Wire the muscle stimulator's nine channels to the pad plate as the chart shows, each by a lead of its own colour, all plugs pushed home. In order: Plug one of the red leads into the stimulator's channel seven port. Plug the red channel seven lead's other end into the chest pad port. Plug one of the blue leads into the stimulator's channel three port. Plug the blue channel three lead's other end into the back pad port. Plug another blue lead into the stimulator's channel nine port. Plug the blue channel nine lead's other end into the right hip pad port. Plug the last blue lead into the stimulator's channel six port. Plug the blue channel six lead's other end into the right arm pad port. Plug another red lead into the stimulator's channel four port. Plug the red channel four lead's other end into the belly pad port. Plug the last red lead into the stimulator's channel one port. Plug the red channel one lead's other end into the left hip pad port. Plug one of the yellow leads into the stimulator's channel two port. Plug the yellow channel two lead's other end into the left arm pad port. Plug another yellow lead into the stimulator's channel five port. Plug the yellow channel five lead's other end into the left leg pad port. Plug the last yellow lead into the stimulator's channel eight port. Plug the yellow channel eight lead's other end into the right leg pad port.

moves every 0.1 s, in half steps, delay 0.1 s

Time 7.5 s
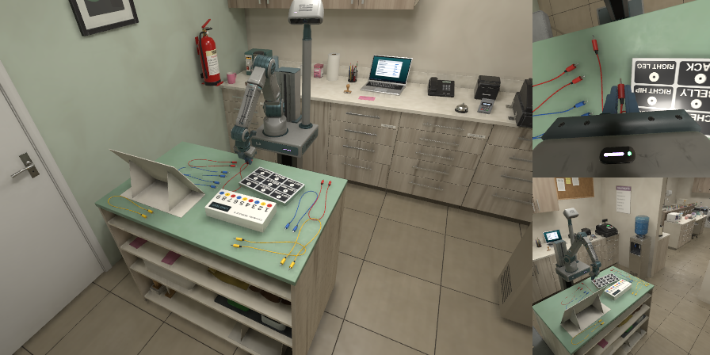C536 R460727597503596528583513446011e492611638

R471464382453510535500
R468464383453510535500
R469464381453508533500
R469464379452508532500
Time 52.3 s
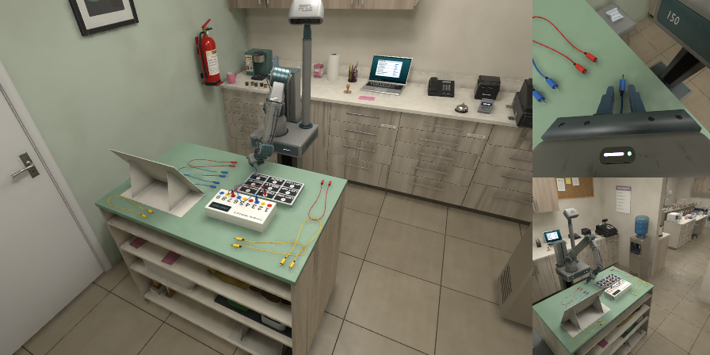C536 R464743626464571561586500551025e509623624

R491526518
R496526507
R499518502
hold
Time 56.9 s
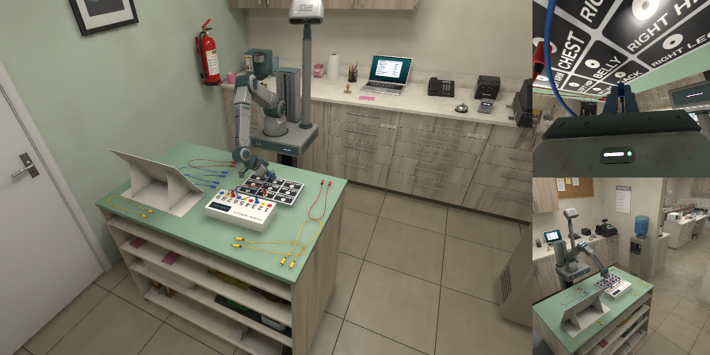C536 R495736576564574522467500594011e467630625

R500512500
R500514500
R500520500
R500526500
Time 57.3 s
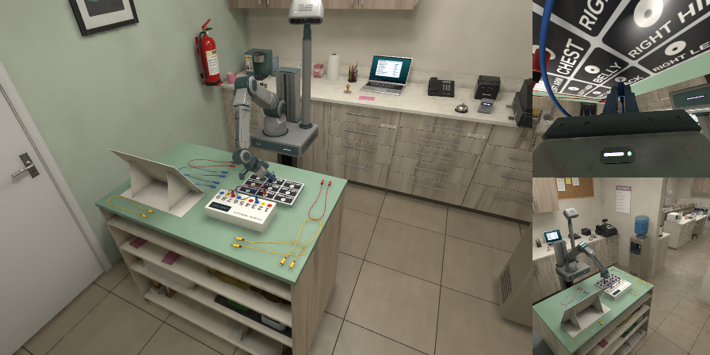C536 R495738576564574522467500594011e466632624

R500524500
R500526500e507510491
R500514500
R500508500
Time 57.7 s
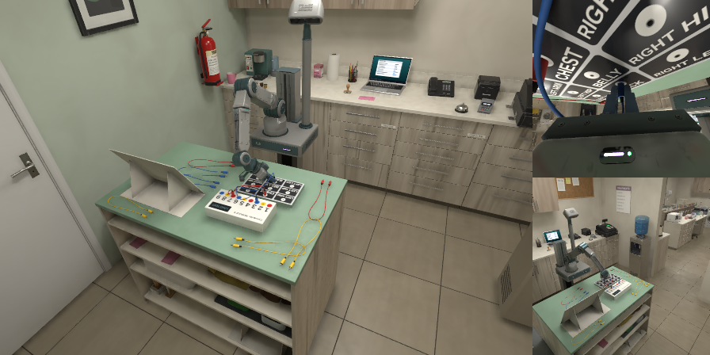C536 R495740576565573522467500594011e466633622

R500502500
R500498500
R500496500
hold
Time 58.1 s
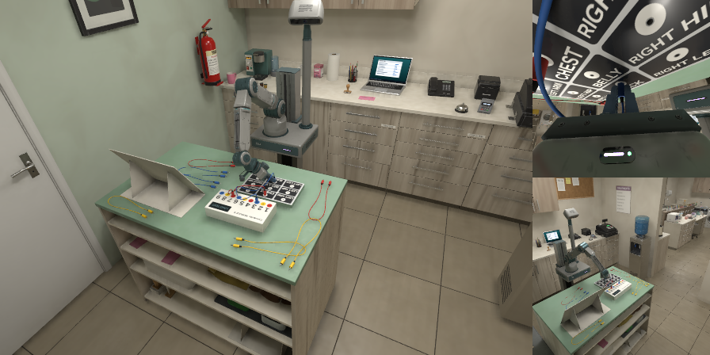C536 R495740576563574522467500594011e467632623

hold
R500496500500500500511
hold
hold
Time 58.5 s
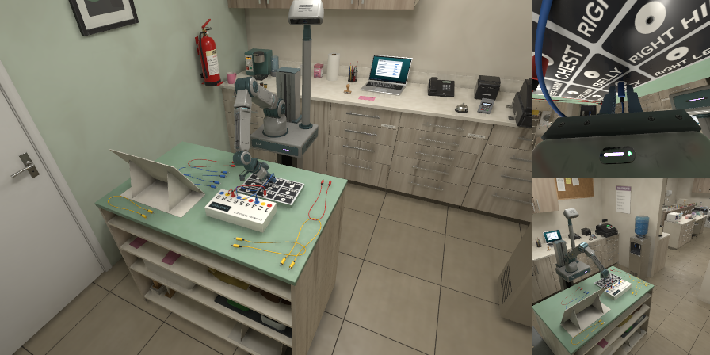C536 R496739576563574522467500594022e467632623

hold
R490486497
R474458491
R460434487504506501500
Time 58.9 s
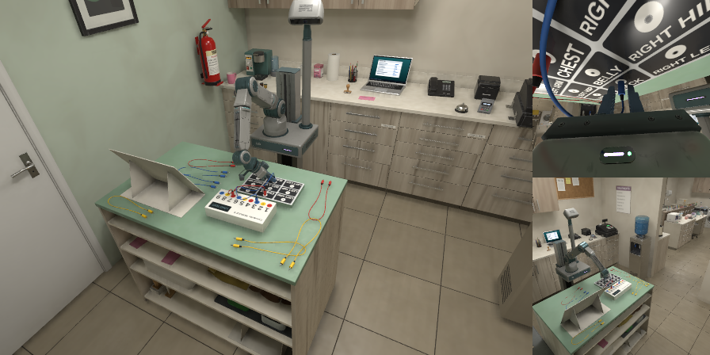C536 R493736575563574522467500594022e467631624

R456424486509518505500
R462428487519530507500
R468436489524540509500
R471446492531546509500
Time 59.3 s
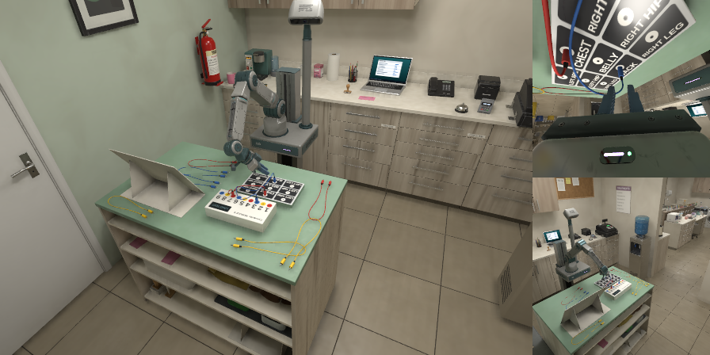C536 R485722573564575518485488598022e468625629

R473446494531548509500
R470446496531550509500
R465450499531550507500
R460460501534550505500
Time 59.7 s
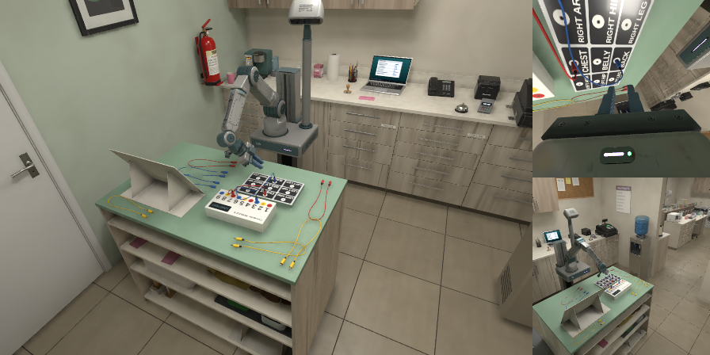C536 R479711572565575512520467592022e469620634

R455470504534548505500
R455476506532548505500e504492507
R454482510532548505500
R453490514532550503500
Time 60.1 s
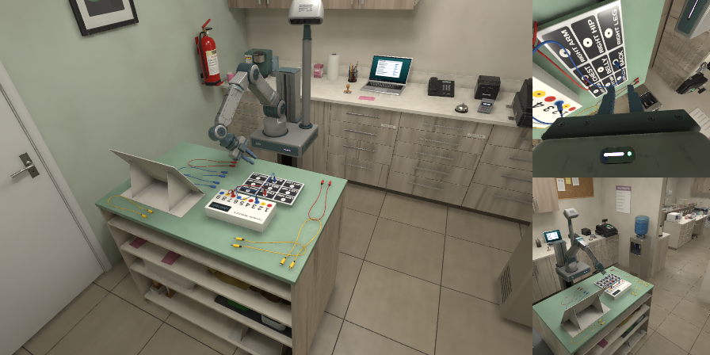C536 R470706573566575507549449571022e470619635

R446496516533550501500
R443498517533550501500
R441498517533548501500
R441500517534548499500
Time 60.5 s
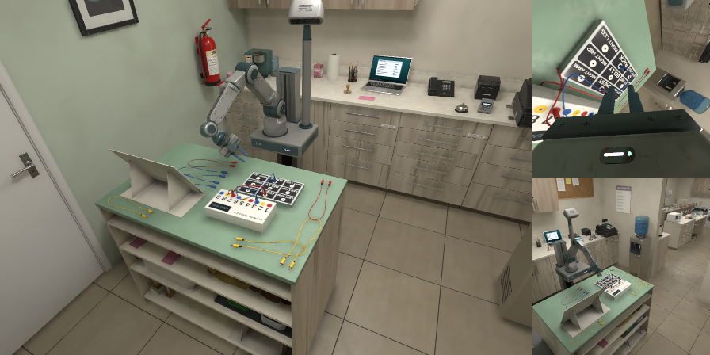C536 R459705577567574501569437536022e467619637

R441500519534548497500
R443502517534548497500
R446504516534548497500
R448508515534548497500
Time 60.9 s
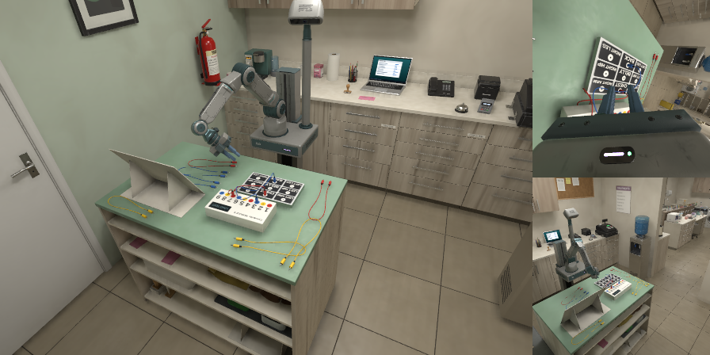C536 R448706580568573495573432496022e463621637

R448512515535548495500
R448518515533548493500
R446524516533548493500
R446530516533546493500
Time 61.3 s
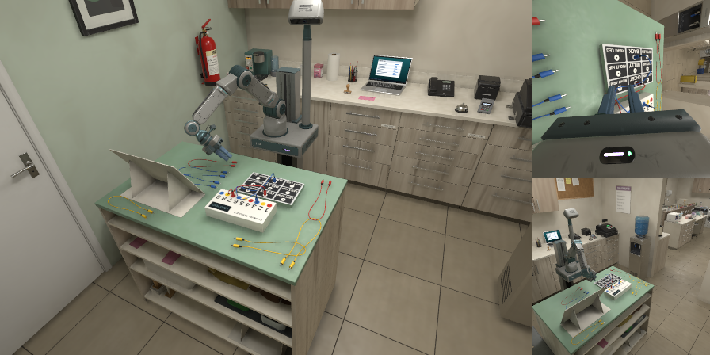C536 R437709583569571489562434457022e458624636

R449532513536546491500e476530483
R453536512536546491500e476534481
R456538510534546489500e475534485
R457540511534546489500
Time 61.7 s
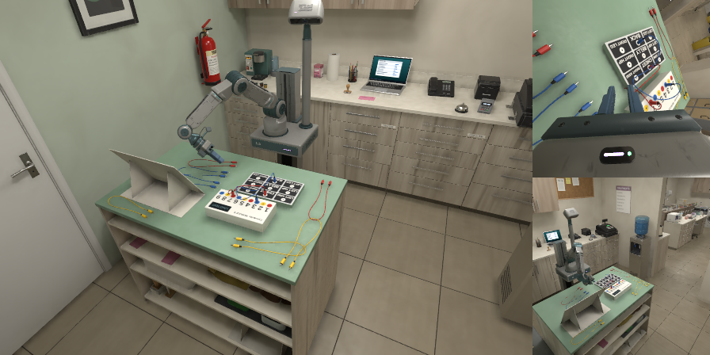C536 R428716586570570484538445426022e453631633

R460540510534546489500
R462544510535546487500
R462546510535546487500
R460550510535546485500
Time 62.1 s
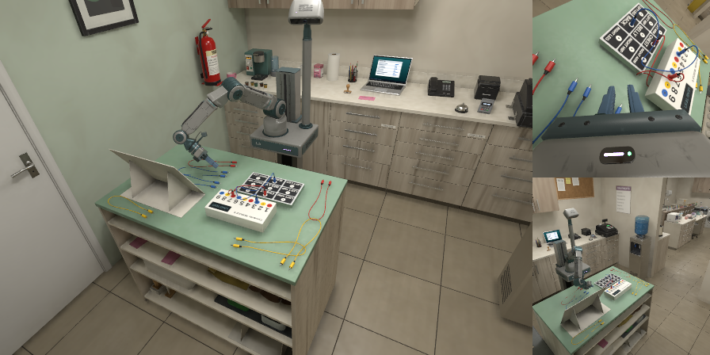C536 R420725588570568479507464407022e447638631

R462552508535544485500
R467552507533544484500
R469550506533542484500
R474544505529536485500
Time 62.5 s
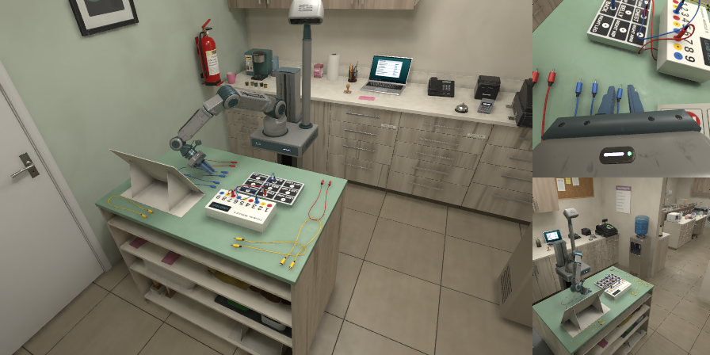C536 R413735590571565473475488404022e441648630

R481534503522526488500
R489522503512516493500
R495508503505508497500
hold
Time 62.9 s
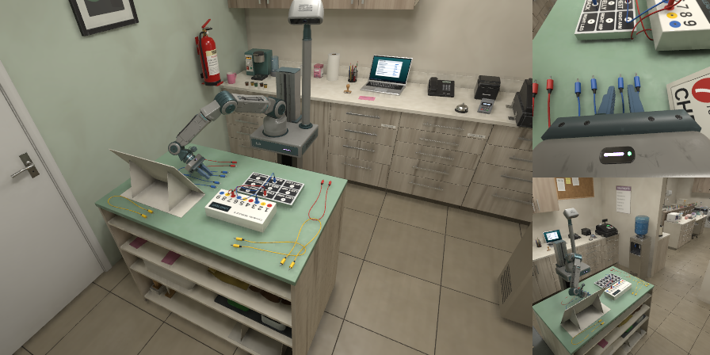C536 R410740591571564471462500408022e438653629

hold
hold
R517510492
R533520486e521498483
R540526484
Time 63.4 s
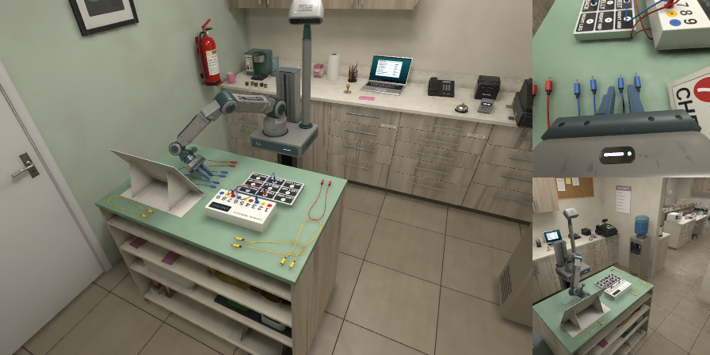C536 R413742589571564470462500408022e440652628

R532526488
R518526495
R509526498
R502518499
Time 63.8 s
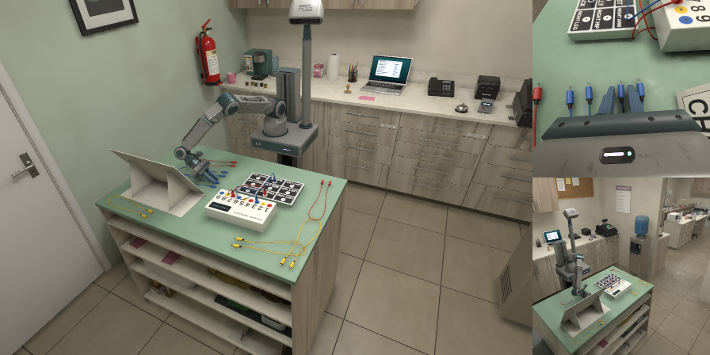C536 R417747588571564470462500408022e441654626

hold
hold
R500500500500500500478
hold
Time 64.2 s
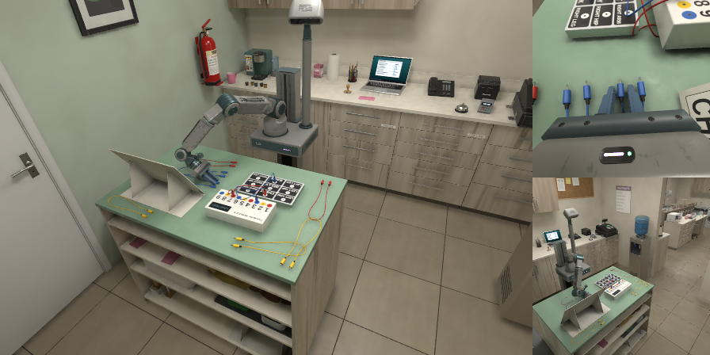C536 R417748588571564471462500408012e441654626

hold
hold
hold
hold
R501464498
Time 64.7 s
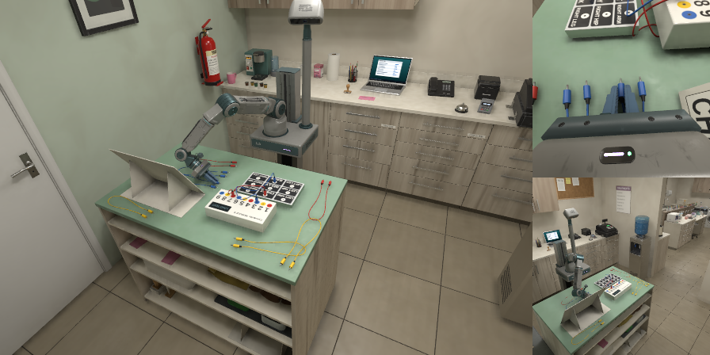C536 R417748588571564470462500408011e441654626

R497424497502502501500
R491386495501506502500
R485372496501510502500e528428525
R474366495501514502500e527432528
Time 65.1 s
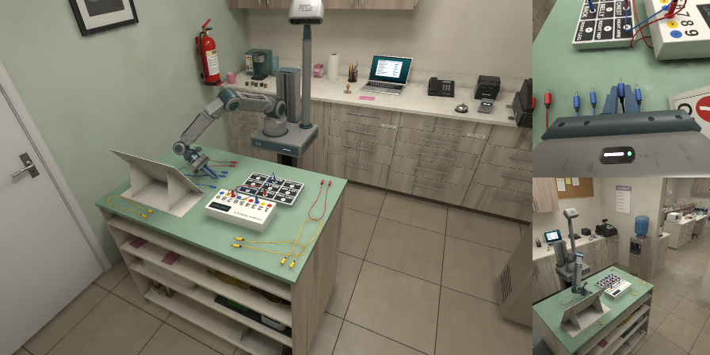C536 R416732587569565469459500409011e446642629

R470366496501514502500e522438531
R473366494501514502500e520444533
R477366494501514502500e522446533
R488366492501514502500e526450532
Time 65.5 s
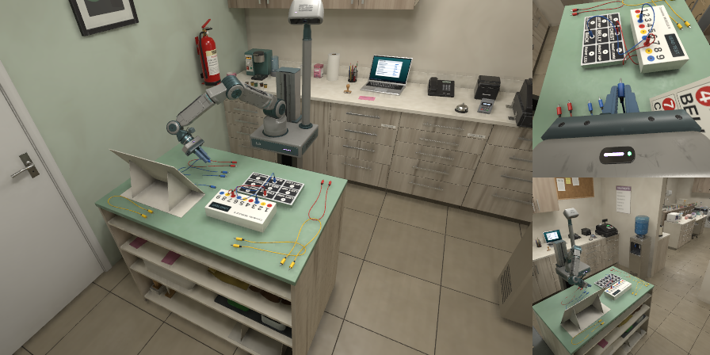C536 R411705586565567463450500413011e450631636

R494364490499514502500e529450531
R504364485501516502500
R513366483501518502500
R524368480501518502500
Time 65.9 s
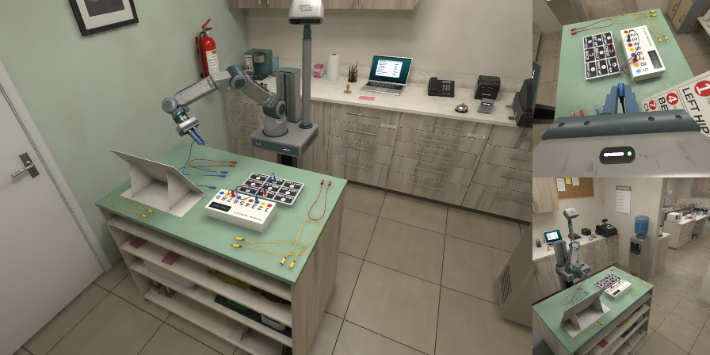C536 R410678583559569457441500419011e457620642

R532370482501516502500
R537370479501516502500
R537372479501516502500
R540372482499516502500
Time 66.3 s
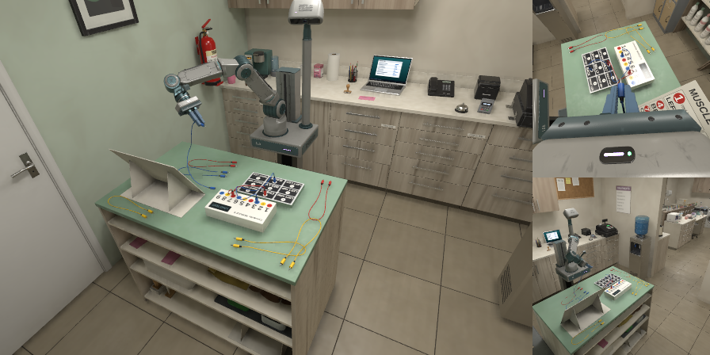C536 R416652579552570452432500427011e465612648

R543374489499518504500e539472523
R548376501499518504500e544470529
R551382510501518502500e542468535
R550396522501516502500e539468540
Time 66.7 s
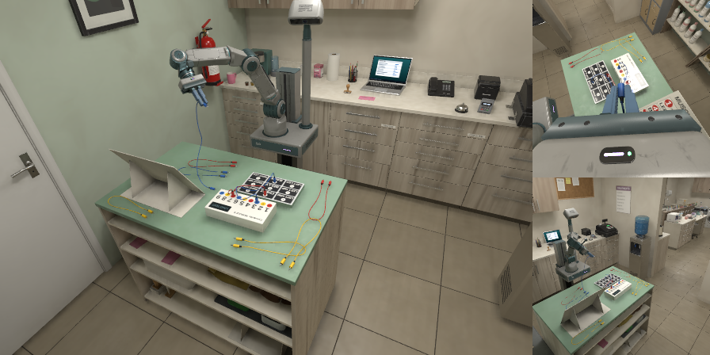C536 R425627578544572446424498435011e474606654

R550410531501514502500
R552420537502512501500
R554424544504510501500
R554432551504510501500
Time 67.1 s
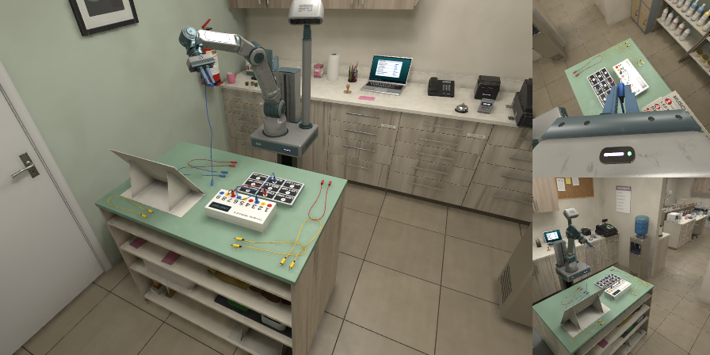C536 R435608584538573443418498443011e482600663

R555436557504510499500
R555442563502510499500
R554444565504510501500
R556446566504510501500
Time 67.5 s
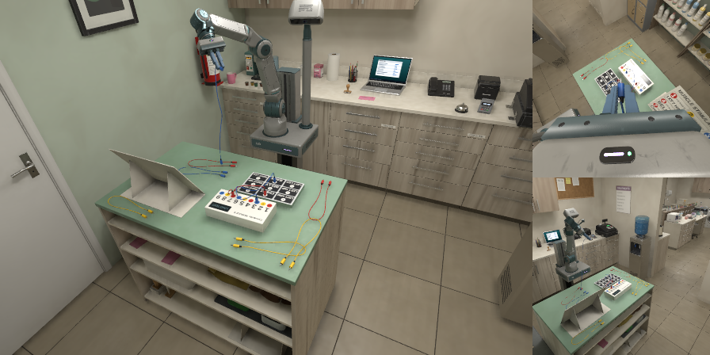C536 R446596595534574442414499449011e489596676

R558446566504510501500
R556446566504510501500
R554448565502510501500
R546454557502508501500
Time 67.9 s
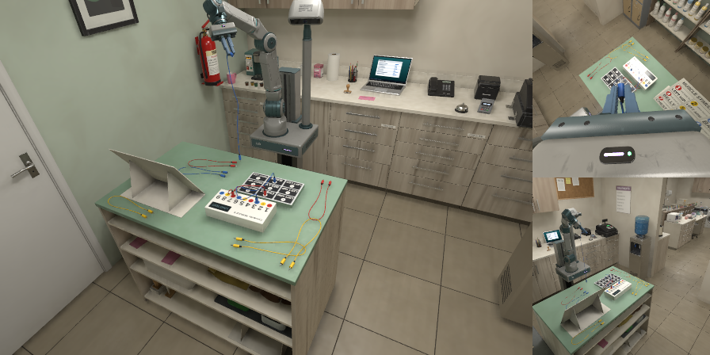C536 R458585608529576442410500456011e494594690

R537466546502506501500
R520480524502504501500
hold
hold
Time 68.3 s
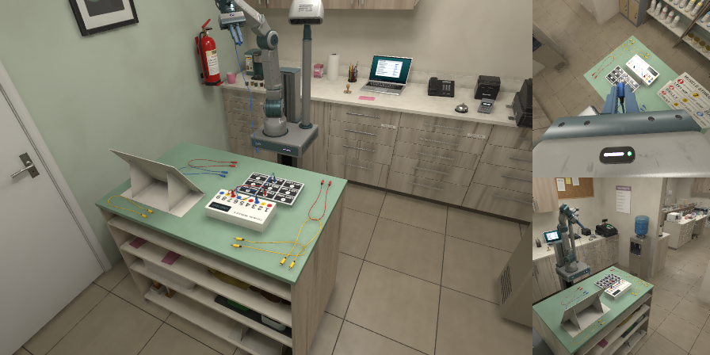C536 R465579616526577441409500460011e496594695

hold
hold
hold
hold
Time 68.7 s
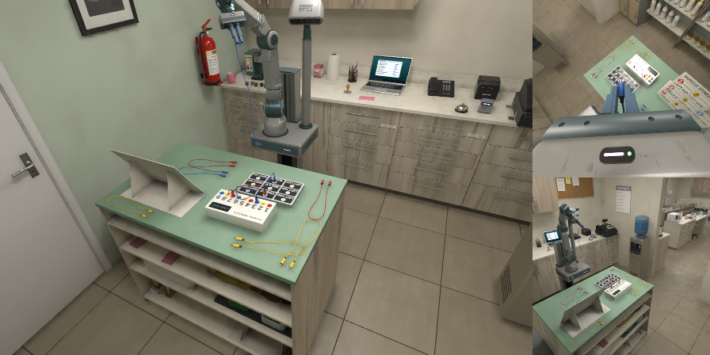C536 R465579615526577441409500459011e496594695

hold
hold
hold
hold
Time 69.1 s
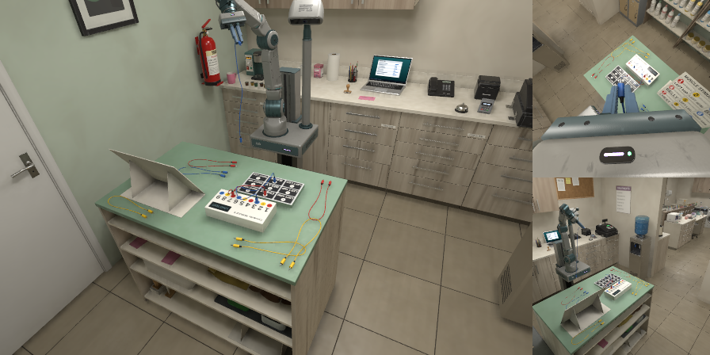C536 R465579615526577441409500459011e496594695

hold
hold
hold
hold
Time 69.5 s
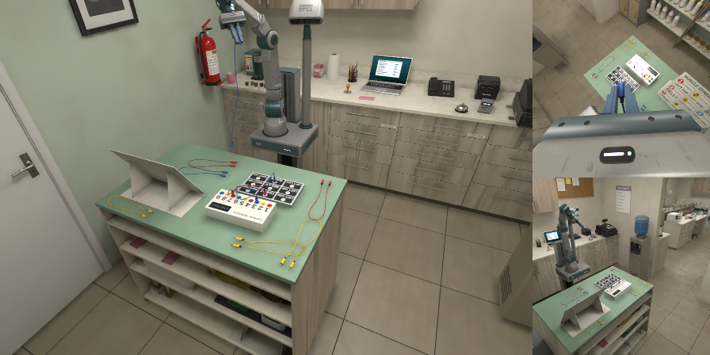C536 R465579615526577441409500459011e496594695

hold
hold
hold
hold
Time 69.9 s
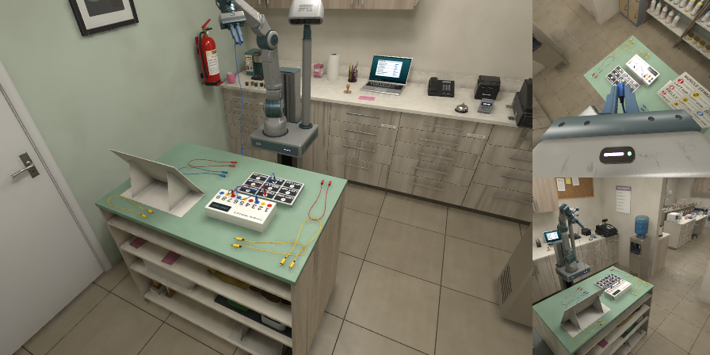C536 R465579615526577441409500459011e496594695

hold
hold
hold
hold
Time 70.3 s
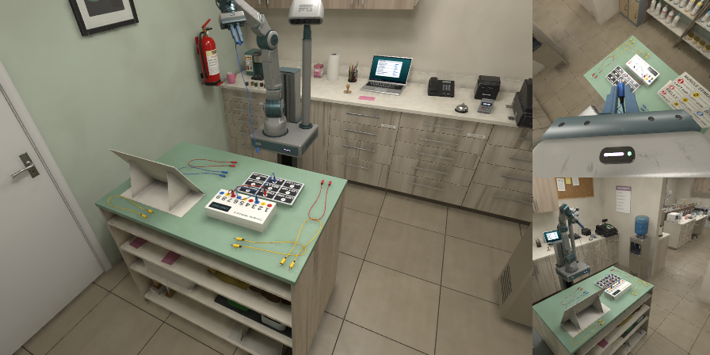C536 R465579615526577441409500459011e496594695

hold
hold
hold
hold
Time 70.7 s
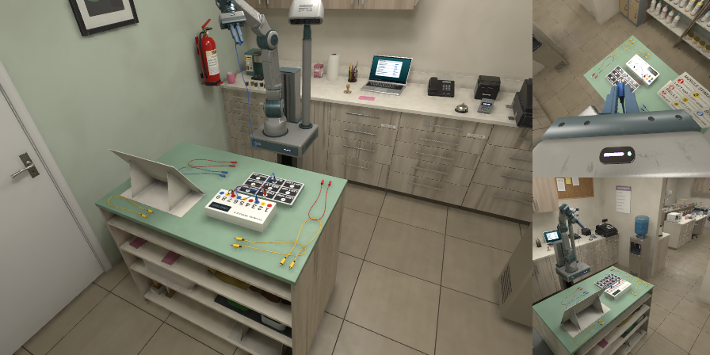C536 R465579615526577441409500459011e496594695

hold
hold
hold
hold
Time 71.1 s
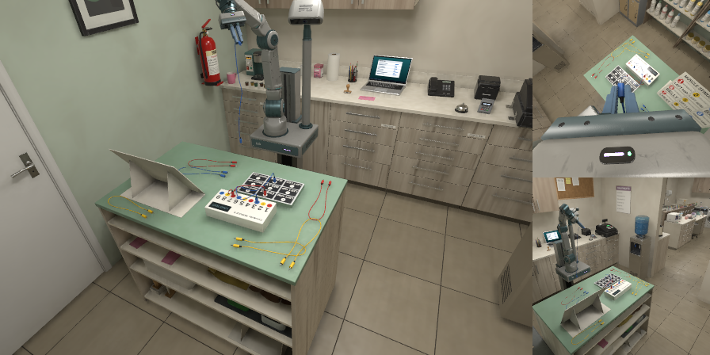C536 R465579615526577441409500459011e496594695

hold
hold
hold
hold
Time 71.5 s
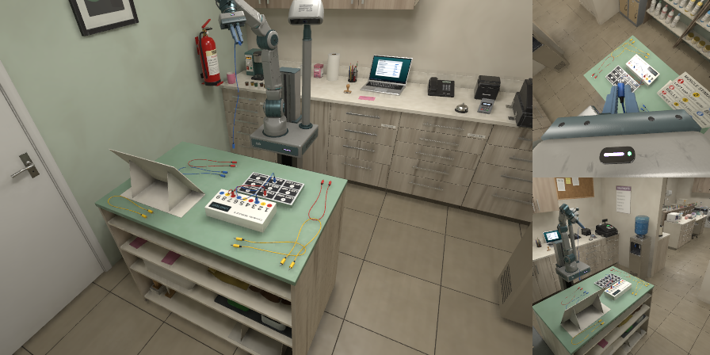C536 R465579615526577441409500459011e496594695

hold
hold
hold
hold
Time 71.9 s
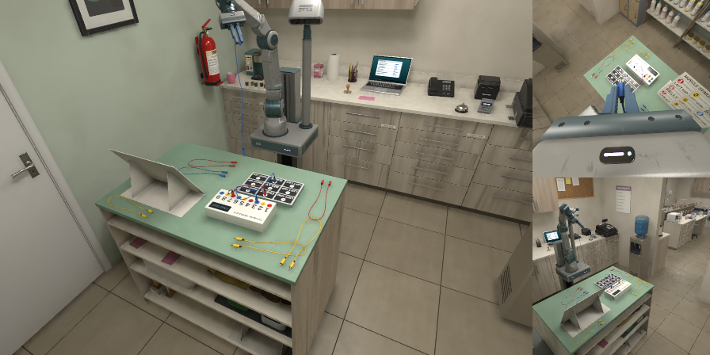C536 R465579615526577441409500459011e496594695

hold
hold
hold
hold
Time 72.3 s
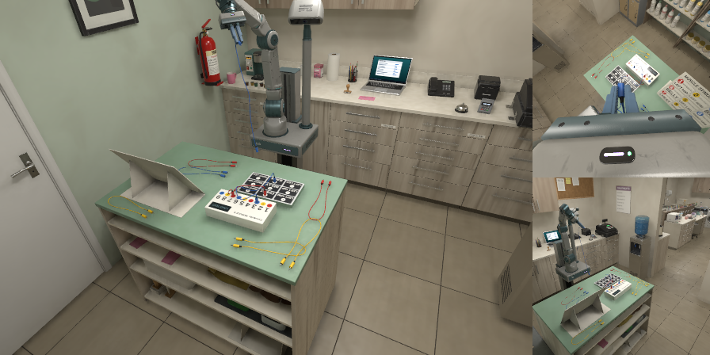C536 R465579615526577441409500459011e496594695

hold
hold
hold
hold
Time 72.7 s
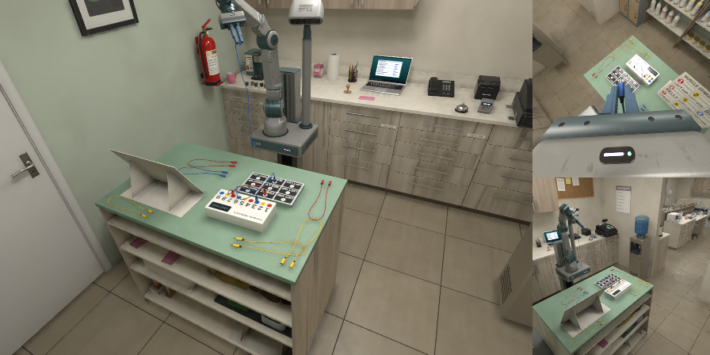C536 R465579615526577441409500459011e496594695

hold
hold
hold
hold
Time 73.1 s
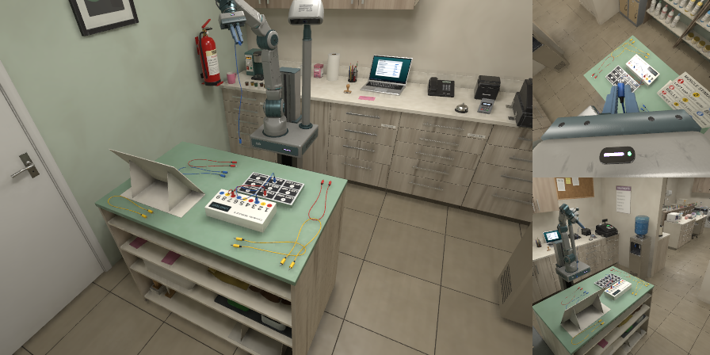C536 R465579615526577441409500459011e496594695

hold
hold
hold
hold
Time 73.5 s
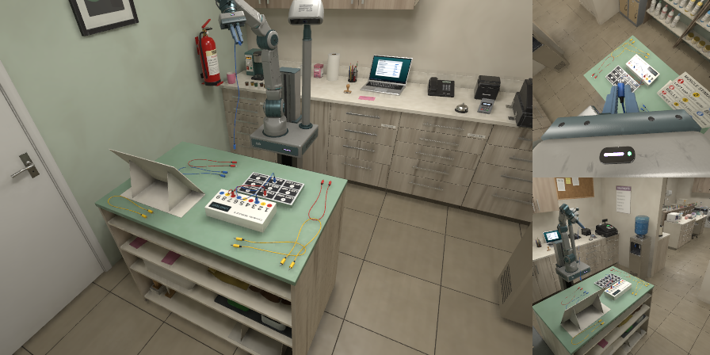C536 R465579615526577441409500459011e496594695

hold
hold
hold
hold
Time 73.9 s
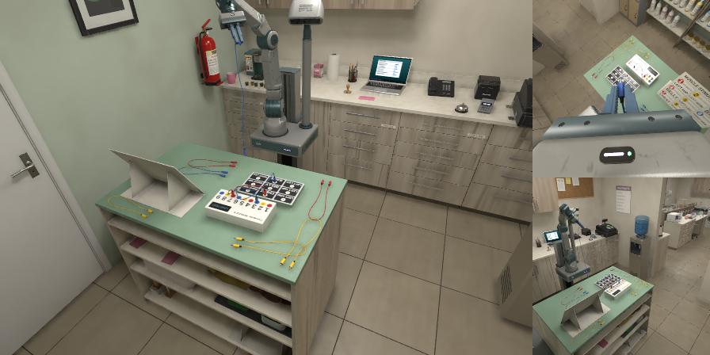C536 R465579615526577441409500459011e496594695

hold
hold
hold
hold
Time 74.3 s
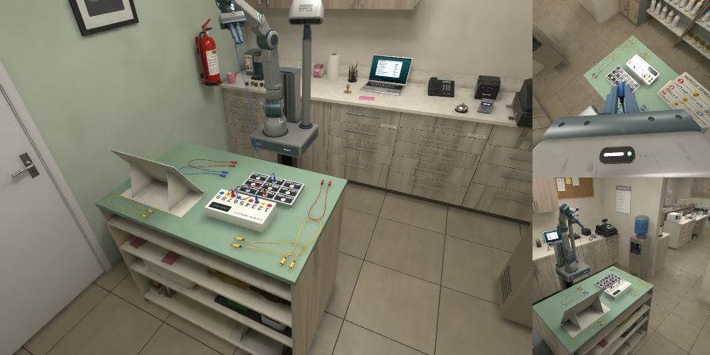C536 R465579615526577441409500459011e496594695

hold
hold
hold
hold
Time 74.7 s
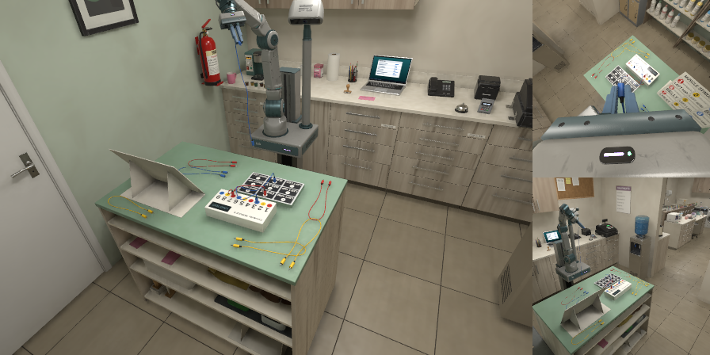C536 R465579615526577441409500459011e496594695

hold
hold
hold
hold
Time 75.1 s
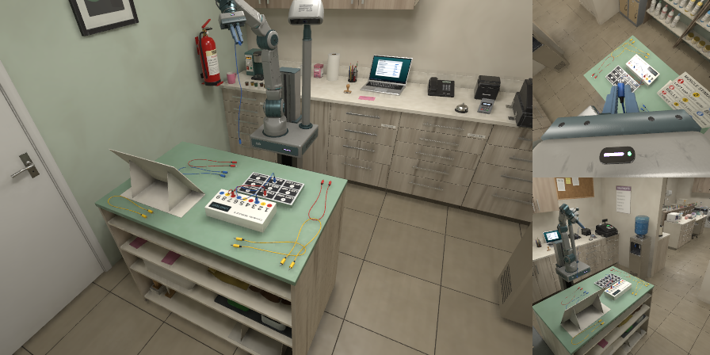C536 R465579615526577441409500459011e496594695

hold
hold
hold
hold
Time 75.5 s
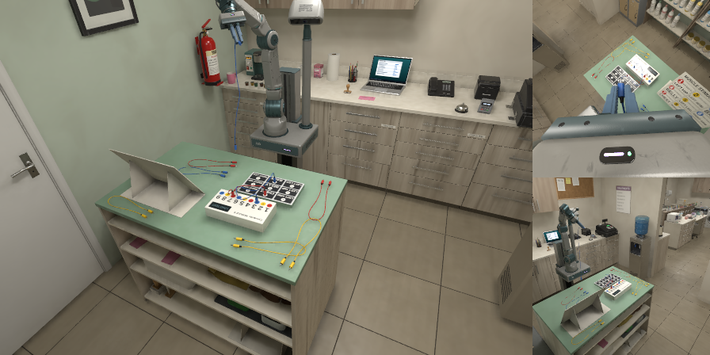C536 R465579615526577441409500459011e496594695

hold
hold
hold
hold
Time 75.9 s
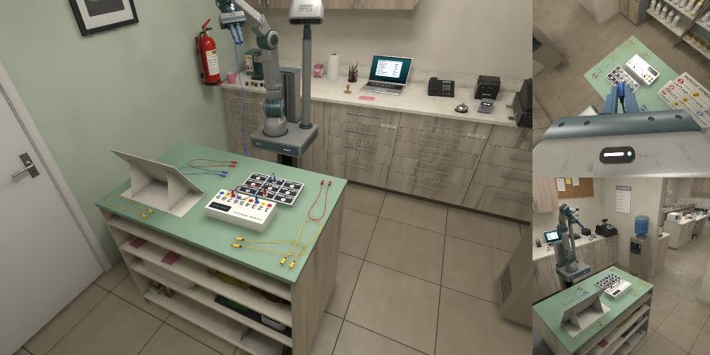C536 R465579615526577441409500459011e496594695

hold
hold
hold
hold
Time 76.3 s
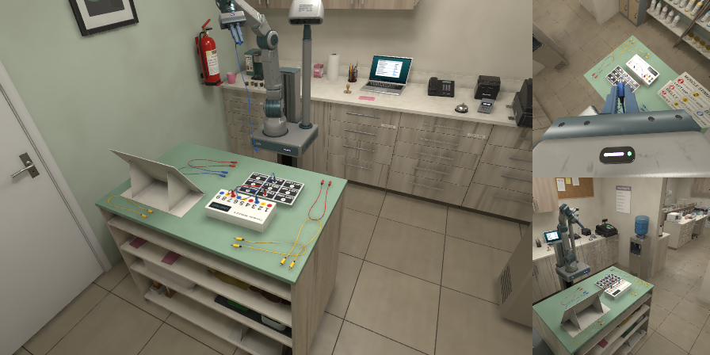C536 R465579615526577441409500459011e496594695

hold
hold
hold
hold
